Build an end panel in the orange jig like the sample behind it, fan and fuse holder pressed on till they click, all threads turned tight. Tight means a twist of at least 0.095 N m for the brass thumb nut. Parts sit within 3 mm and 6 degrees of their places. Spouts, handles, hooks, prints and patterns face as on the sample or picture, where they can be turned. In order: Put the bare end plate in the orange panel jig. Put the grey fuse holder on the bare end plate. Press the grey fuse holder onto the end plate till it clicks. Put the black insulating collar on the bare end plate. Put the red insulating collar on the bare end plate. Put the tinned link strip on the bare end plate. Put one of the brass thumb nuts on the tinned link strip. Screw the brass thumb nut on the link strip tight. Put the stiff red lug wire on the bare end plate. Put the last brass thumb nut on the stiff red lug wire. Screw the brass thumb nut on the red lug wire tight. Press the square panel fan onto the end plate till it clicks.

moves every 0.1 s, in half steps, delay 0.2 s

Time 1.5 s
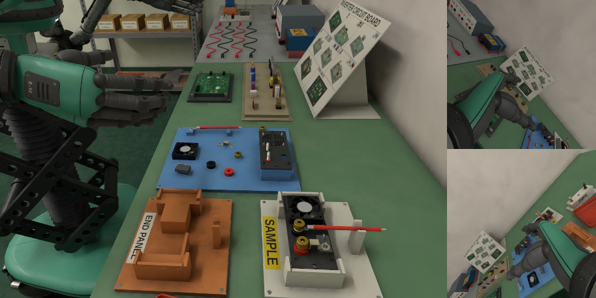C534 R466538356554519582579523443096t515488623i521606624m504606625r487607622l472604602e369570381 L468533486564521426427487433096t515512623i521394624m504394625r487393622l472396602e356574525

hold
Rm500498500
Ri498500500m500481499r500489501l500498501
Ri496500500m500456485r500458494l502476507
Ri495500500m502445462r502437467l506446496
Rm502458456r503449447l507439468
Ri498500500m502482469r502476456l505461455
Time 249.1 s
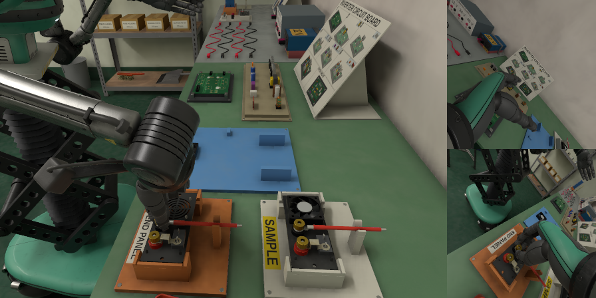C534 R472587335500600501453499588007t514534624i525557626m506556625r490542558l478541553e413509335 L468533486564521426427487433096t515512623i521394624m504394625r487393622l472396602e356574525

R499504504502470501500t500502500m500500501r500499503
R498500499502492501500m500501501l500499502
Rr500500502
Ri499496499l500500502
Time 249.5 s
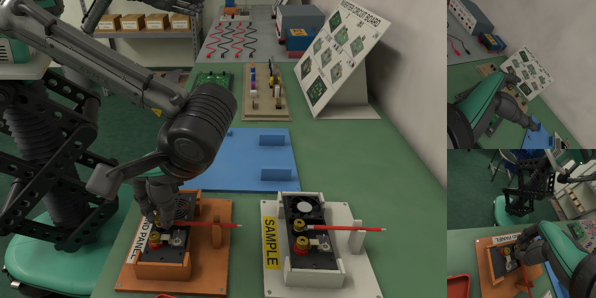C534 R472587335501600501431500572008t516534625i525559626m506556625r490541561l479540555e422500338 L469534486564521426427487433096t515512623i521394624m504394625r487393622l472396602e356574525

Rt499503499i499495499r500500502
Rt497508497i498493498m500498499
Rt497515495i498490497m500495498r499500498l500500498
Rt498520492i497488495m500493496
Rt499522491i497486495m500492496r500500497
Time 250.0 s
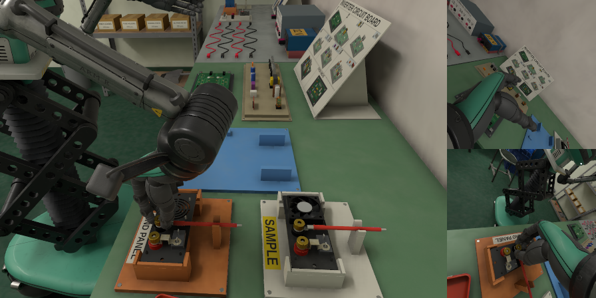C534 R472587335500600501431500572007t515535624i524558626m506556625r490541564l479540557e422500338 L468534486564521426427487433096t515512623i521394624m504394625r487393622l472396602e356574525

Rt500523490i497485494m499491495r500500497l501501498
Rt500524490l501501498
Ri496485494r500501497l501501498
Rr500501497l500501498
Rt500524490l500500498
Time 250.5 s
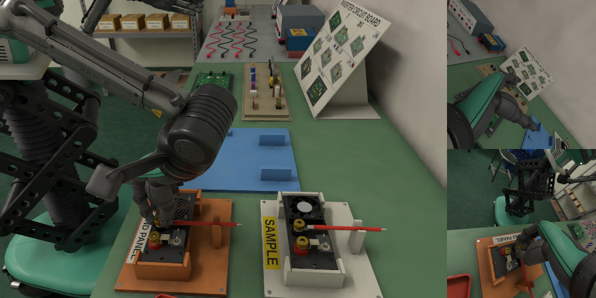C534 R472587334500600501431500572004t514537624i526557626m505555624r490541559l479541554e422500338 L468534486564521426427487433096t515512623i521394624m504394625r487393622l472396602e356574525

R499500502500510500500
R497500501500526500500t500524490r500501499l500501499
R498500499500538500500
R498500499500540500500
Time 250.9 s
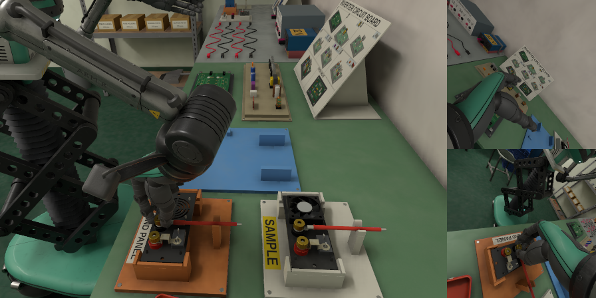C534 R472587334500600501437500578004t512537624i524557626m505555624r490542556l478541551e420502337 L468534486564521426427487433096t515512623i521394624m504394625r487393622l472396602e356574525

R499502502500540500500
R499502502500540500500
R500500500500540500500
R500500500500540500500
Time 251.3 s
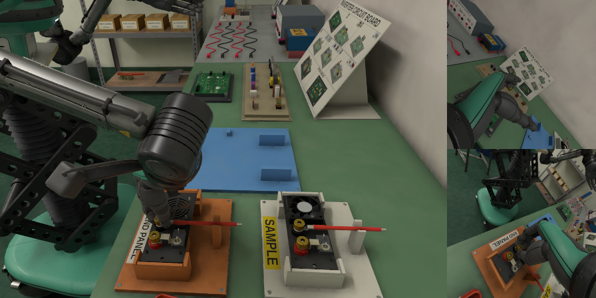C534 R471587334500600501461499592003t509538623i524556626m505556625r490543556l478542551e409514334 L468533486564521426427487433096t515512623i521394624m504394625r487393622l472396602e356574525

R500500500500540500500
R500500500500540500500t506522491i497489495m500488495
R500500500500540500500
R500500500500540500500t511522491i497488495m500488494e461522501
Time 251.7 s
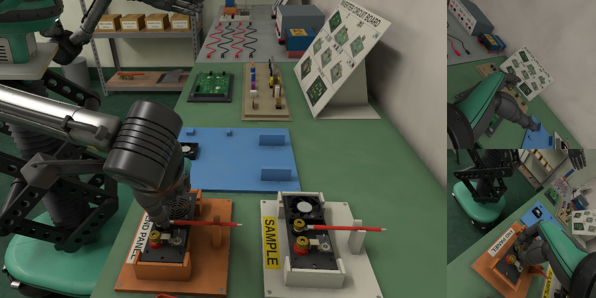C534 R471587334500600501489499599002t507539623i524554625m505557625r490543556l478542551e401521334 L468534486564521426427487433096t515512623i521394624m504394625r487393622l472396602e356574525

R500500500498540499500
R500500500498540499500
R500498500501530498500
Ri496492497m500487494
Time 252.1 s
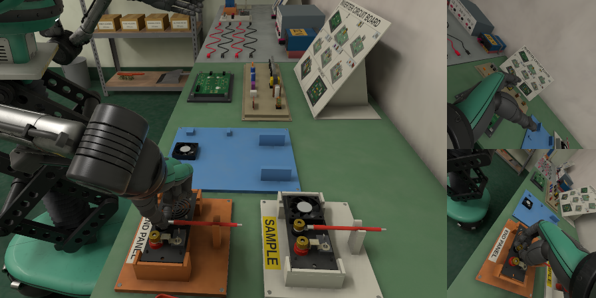C534 R471587335500600500517500599000t506540622i525552624m505557625r490543556l478542551e393526334 L468533486564521426427487433096t515512623i521394624m504394625r487393622l472396602e356574525

hold
hold
Rt512519493m500487494
Rt506509498i499496499m500494498
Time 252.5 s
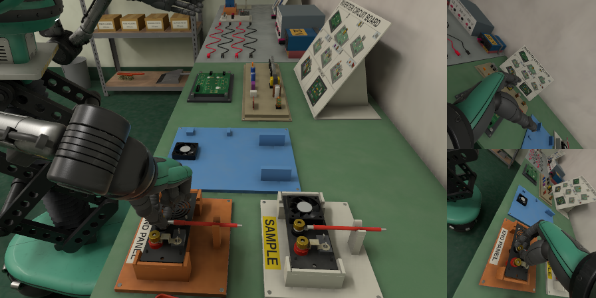C534 R471587335501600501523499597000t504540622i524552625m505558625r490543556l478542551e391527334 L468533486564521426427487433096t515512623i521394624m504394625r487393622l472396602e356574525

Rt501500500i500499500m500501500
Rt500499500i500500499
Rt501499500i500501499m500502500
R504500501t501498500i500502500m500502500
Rt501497500i500504500m500504500
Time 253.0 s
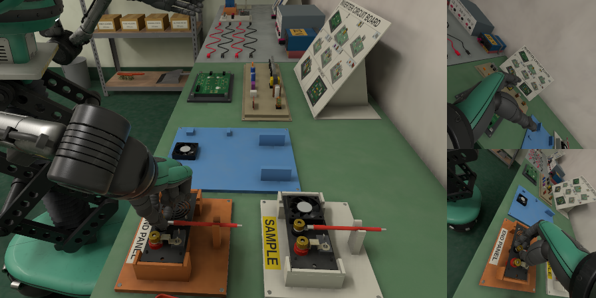C534 R471587335501600501523499597004t503538622i524554625m505559626r490543556l478542551e391527334 L468533486564521426427487433096t515512623i521394624m504394625r487393622l472396602e356574525

Rt506491501i501511500m500508500r500499502l501498502
Rt508491502i500512500m501505500r500498506l500499503
Rt508494502i499508500m501502500r500499505l500499504
Rt506497501i499502500r500499503l500499503
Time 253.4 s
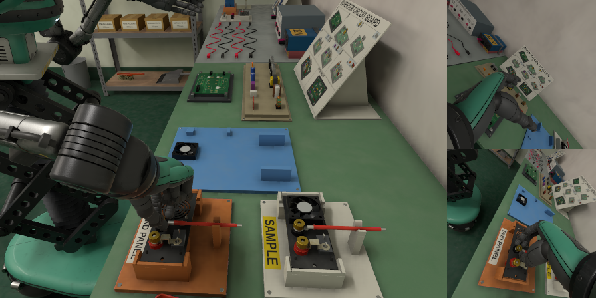C534 R472587335501600501523499597016t507532623i525561625m505565626r490542557l479541552e392527334 L468534486564521426427487433096t515512623i521394624m504394625r487393622l472396602e356574525

Rt506497501i499499500r500500502l501497504
Rt505497501r500500502l501498503
R499500502t504496501r500500502l501499503
Rr500500502
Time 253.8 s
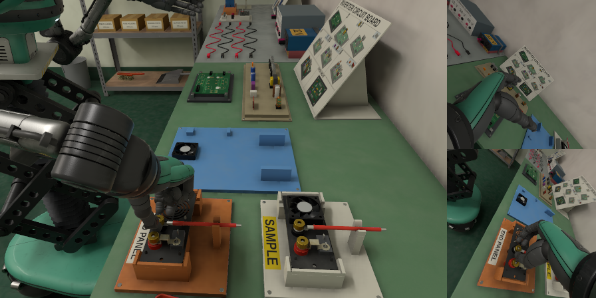C534 R471587335501600501523499597021t515530624i524566625m506566626r490541562l479539557e392527334 L468534486564521426427487433096t515512623i521394624m504394625r487393622l472396602e356574525

R501500503r500500502
Rt500498501
Rt499498501r500500502
hold
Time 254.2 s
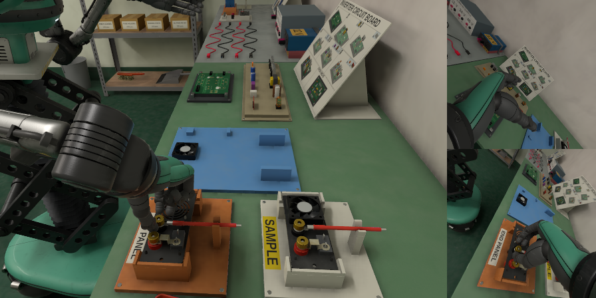C534 R472587335501600501523499597023t518528624i524566625m506566626r490541565l479538559e391527334 L468534486564521426427487433096t515512623i521394624m504394625r487393622l472396602e356574525

Rt498499500
Rt497499500
hold
Rt497499500
hold
R500494500t497499499
R500486500
R500474500e497490497
R500464500t501501500e497490497
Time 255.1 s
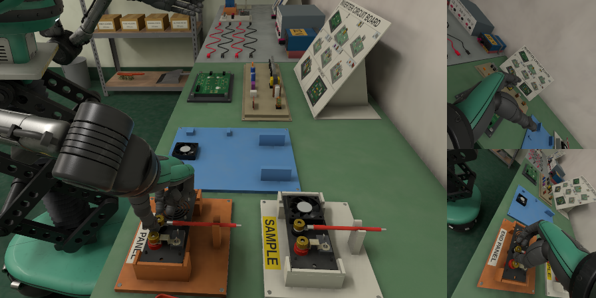C534 R472586335501600501523499597023t515528625i524566625m506566626r490541566l479538559e391527334 L468534486564521426427487433096t515512623i521394624m504394625r487393622l472396602e356574525

R500464500e497490497
R497474501
R499486502
R500494500
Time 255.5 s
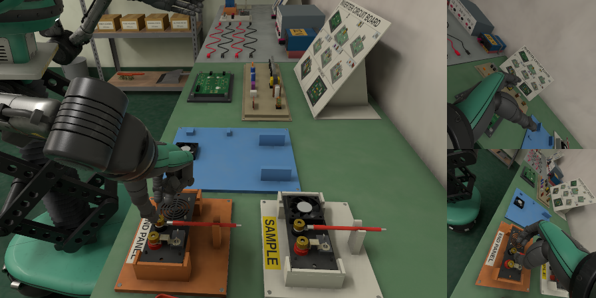C534 R472580335501600501523499597023t514528624i524566625m506566626r490541566l479538559e390525334 L468534486564521426427487433096t515512623i521394624m504394625r487393622l472396602e356574525

hold
hold
hold
hold
